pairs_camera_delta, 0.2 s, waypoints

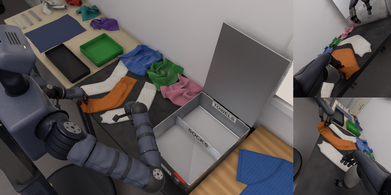R -80 103 1385, 2 61 79, -37 -73 57, 53, tips 15 13 124, 21 81 125, 4 81 125, -12 81 122, -27 82 109. L -340 30 1518, 28 49 82, -88 47 2, 0, tips 16 -38 125, 22 -53 126, 5 -49 126, -13 -47 121, -28 -49 109. Base. Camera 2062, -1 -61 -79

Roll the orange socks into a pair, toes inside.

R: position x=+0 y=+0 z=+0 grip=-1 thumb thumb_x=+0 thumb_y=+0 thumb_z=+0 index index_x=+0 index_y=+0 index_z=+0 middle middle_x=+0 middle_y=-1 middle_z=+0 ring ring_x=+0 ring_y=+0 ring_z=-1 little little_x=+0 little_y=-1 little_z=+0 | L: position x=+0 y=-1 z=-1 rotation rx=-0.6 ry=-0.9 rz=+0.7 thumb thumb_x=+3 thumb_y=-35 thumb_z=-17 index index_x=-3 index_y=+22 index_z=-10 middle middle_x=-1 middle_y=+9 middle_z=-5 ring ring_x=+0 ring_y=-1 ring_z=+0 little little_x=+0 little_y=-1 little_z=+0 | base forward=+0 left=+0 turn_left=+0.0
